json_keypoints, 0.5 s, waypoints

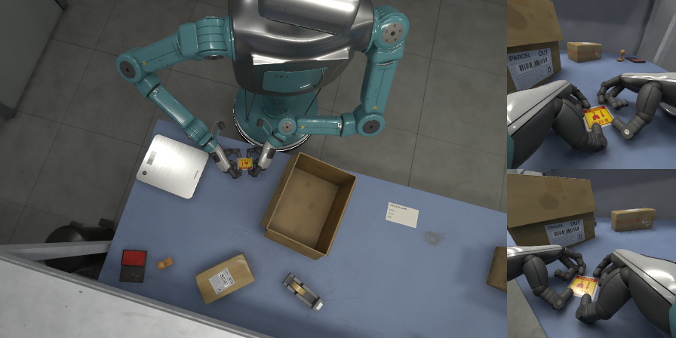R 395 -193 2, -1 72 -69, 100 1 0, 25, tips 16 19 107, 16 75 107, 6 43 74. L 395 -173 -2, 0 -71 -70, -100 1 -1, 22, tips 17 -21 106, 17 -72 107, 6 -44 70. Camera 665 -159 1128, -21 1 -98, 7 100 -1
{"right": {"points": [395.6, -279.3, 84.9, 371.9, -193.2, 1.6, 417.4, -192.8, 1.5], "thumb": [16.4, 18.5, 106.8], "index": [16.5, 74.9, 107.5], "middle": [6.3, 43.1, 73.8]}, "left": {"points": [394.9, -87.4, 82.7, 373.9, -172.5, -1.8, 415.7, -172.9, -1.5], "thumb": [17.4, -21.2, 106.4], "index": [16.8, -72.4, 107.1], "middle": [6.0, -43.7, 70.2]}}

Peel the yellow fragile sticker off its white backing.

{"right": {"points": [395.3, -279.5, 80.2, 374.3, -193.4, -3.1, 414.2, -193.1, -3.2], "thumb": [16.5, 23.6, 106.6], "index": [16.5, 69.4, 108.2], "middle": [6.3, 43.1, 74.0]}, "left": {"points": [395.2, -87.1, 79.8, 375.3, -172.0, -4.9, 414.5, -172.3, -4.7], "thumb": [16.4, -22.7, 106.3], "index": [16.8, -70.8, 106.9], "middle": [6.0, -43.7, 70.1]}}
